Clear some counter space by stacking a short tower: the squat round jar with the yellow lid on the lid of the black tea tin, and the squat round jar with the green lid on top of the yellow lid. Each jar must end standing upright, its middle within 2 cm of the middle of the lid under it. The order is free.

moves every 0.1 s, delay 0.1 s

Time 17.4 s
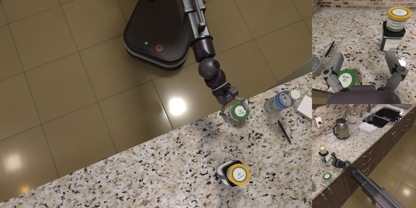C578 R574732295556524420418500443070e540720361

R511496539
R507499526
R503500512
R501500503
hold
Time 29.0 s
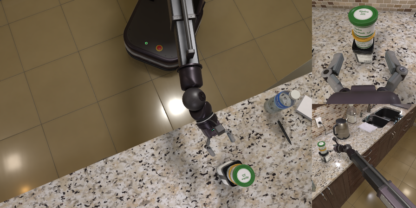C578 R557725261554536423418500443070e527708323

done
